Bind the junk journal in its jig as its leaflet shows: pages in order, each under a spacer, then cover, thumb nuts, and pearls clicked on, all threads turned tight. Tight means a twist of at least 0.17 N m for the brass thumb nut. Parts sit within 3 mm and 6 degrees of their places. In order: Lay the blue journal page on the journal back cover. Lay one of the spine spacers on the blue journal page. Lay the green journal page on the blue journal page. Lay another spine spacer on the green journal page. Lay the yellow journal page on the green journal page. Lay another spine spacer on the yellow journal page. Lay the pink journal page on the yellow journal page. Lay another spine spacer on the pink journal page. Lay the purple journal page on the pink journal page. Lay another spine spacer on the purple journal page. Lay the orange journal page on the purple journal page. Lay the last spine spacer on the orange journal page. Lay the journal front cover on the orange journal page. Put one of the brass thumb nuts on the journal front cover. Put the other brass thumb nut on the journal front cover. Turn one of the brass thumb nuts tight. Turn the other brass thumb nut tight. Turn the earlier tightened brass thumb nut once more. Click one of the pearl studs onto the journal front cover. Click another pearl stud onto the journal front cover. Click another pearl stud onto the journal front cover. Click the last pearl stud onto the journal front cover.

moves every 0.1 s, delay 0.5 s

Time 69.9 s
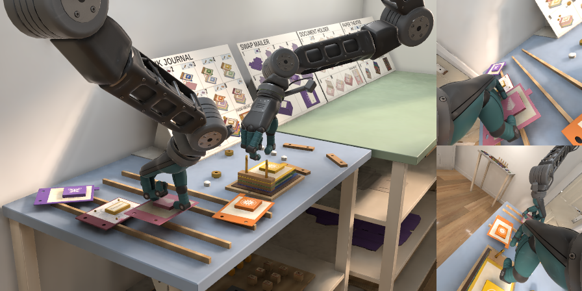C518 R527603536499600499444499417017t517524606i517569608m507544574r490540566e620534587 L477615496499600501582501443024t516481607i516426608m506457566r490459558e451512424

R522518549500498500500 L537485537e534526520
R523518548500498500500 L537485537e535525523
R523518549500497500500 L536485536e535523525
R523518549 L535484536e535521527
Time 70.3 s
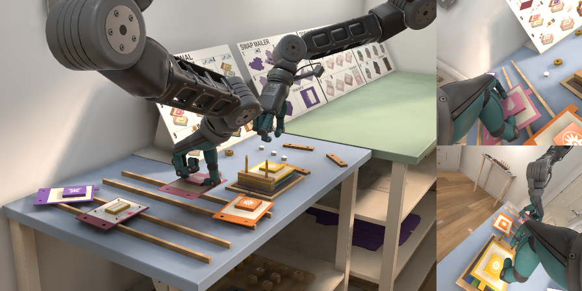C518 R536601553499600500446499416017t517524606i517569608m507544574r490540566e627525597 L492609511499600501582501443024t516481607i516426608m506457564r490458556e462522427

R522518549500498500500 L536484536e536519530
R522517548500497500500 L537484537e536516532
R523517549500497500500 L536488537e535513534
R523517548500497499500 L535495536e534511535
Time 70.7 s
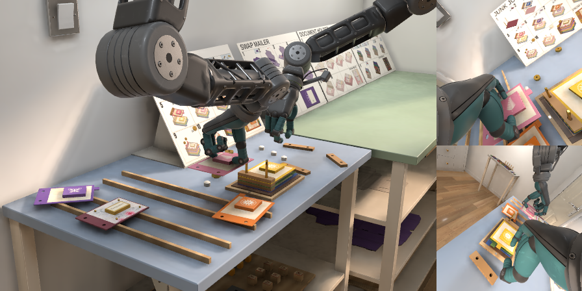C518 R545608573499600500449499414017t517524606i517569608m507544574r490540566e631516604 L507603526500600500582501443025t516481607i516426608m506456563r490457556e476533435

R521516545 L530505530e527508531
R517514538500498500500 L519515520
R513511528 L509519509
R508508519 L503516503
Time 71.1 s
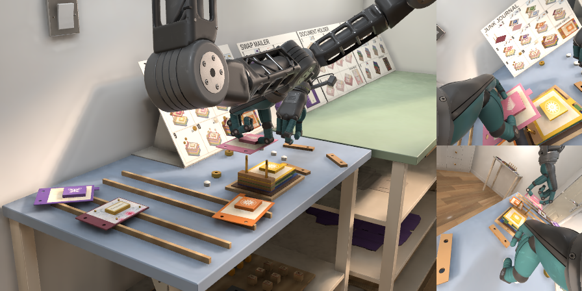C518 R554615593499600499452499412017t517524606i517569608m507544574r490540566e632512607 L522596541500600500582500443025t516481607i516426608m506456563r490457556e490541447

R505504511 L500508501
R503501505 L500503500
hold
hold
